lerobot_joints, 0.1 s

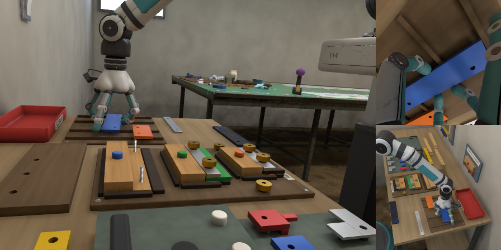R joints 22 65 66 0 49 161, 682 -248 3, 0 0 -100, -100 5 0, 48, tips 0 -33 137, 109 -35 132, 18 25 133, -18 26 133, -109 -36 132. Torso joints 782. Base. Camera 672 543 195, -24 -94 -23, -97 23 8
{"j1.pos": 21.8, "j2.pos": 65.3, "j3.pos": 65.7, "j4.pos": -0.1, "j5.pos": 49.0, "j6.pos": 160.9, "grip.pos": 30, "thumb_x.pos": 0.0, "thumb_y.pos": -33.1, "thumb_z.pos": 136.8, "index_x.pos": 109.1, "index_y.pos": -35.4, "index_z.pos": 132.1, "middle_x.pos": 17.9, "middle_y.pos": 25.5, "middle_z.pos": 132.8, "ring_x.pos": -18.2, "ring_y.pos": 25.6, "ring_z.pos": 132.7, "little_x.pos": -109.1, "little_y.pos": -35.8, "little_z.pos": 132.0, "t1.pos": 782.4, "forward.pos": 0.0, "left.pos": 0.0, "turn_left.pos": 0.0}

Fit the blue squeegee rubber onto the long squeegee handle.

{"j1.pos": 21.8, "j2.pos": 65.4, "j3.pos": 65.6, "j4.pos": -0.1, "j5.pos": 49.0, "j6.pos": 160.9, "grip.pos": 21, "thumb_x.pos": 0.0, "thumb_y.pos": -28.1, "thumb_z.pos": 131.8, "index_x.pos": 103.1, "index_y.pos": -33.4, "index_z.pos": 137.1, "middle_x.pos": 17.2, "middle_y.pos": 22.8, "middle_z.pos": 131.2, "ring_x.pos": -16.2, "ring_y.pos": 21.6, "ring_z.pos": 131.7, "little_x.pos": -103.1, "little_y.pos": -33.8, "little_z.pos": 137.1, "t1.pos": 782.3, "forward.pos": -0.1, "left.pos": 0.1, "turn_left.pos": 0.0}
